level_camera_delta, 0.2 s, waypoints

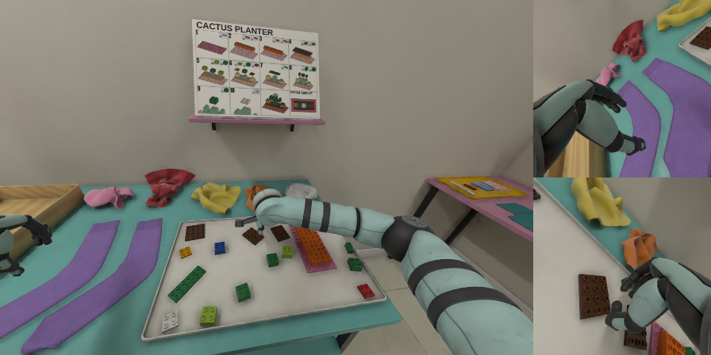R 2 461 435, 0 100 0, -11 0 99, 10, tips 14 23 90, 15 53 91, 5 37 62. L -426 320 215, 0 100 0, 33 0 -95, 53, tips 13 -6 104, 18 -72 106, 3 -72 105. Base. Head -15 18. Camera 505, 3 51 86, 100 -6 0

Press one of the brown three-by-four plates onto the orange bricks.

R497502501500503500499t501501500i500501501m500501500 L501500500500500500501t500499500i500499500m500500500 B500500500 E500500
